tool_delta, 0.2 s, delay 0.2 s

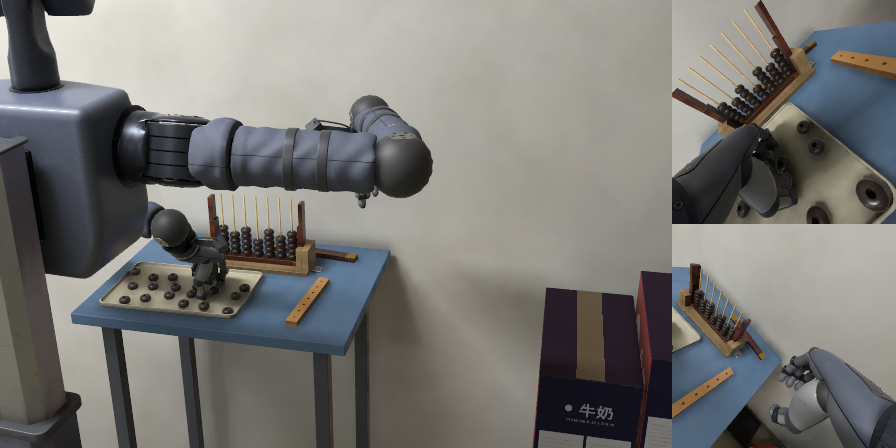R 38 629 1616, 0 100 0, 1 0 100, 33, tips 15 23 124, 21 71 126, 4 71 125, -12 72 122, -27 74 109. L -279 857 1645, 0 100 0, -41 0 -91, 11, tips 17 -29 106, 17 -66 107, 6 -43 74, -10 -40 66, -21 -39 60. Camera 1707, -1 39 92, 100 2 0

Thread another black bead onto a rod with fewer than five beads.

R500500500500500500501t500500500i500500500m500500500r500500500l500500500 L500501502499500500495t501496498i501506498m500500497r500499498l500500498
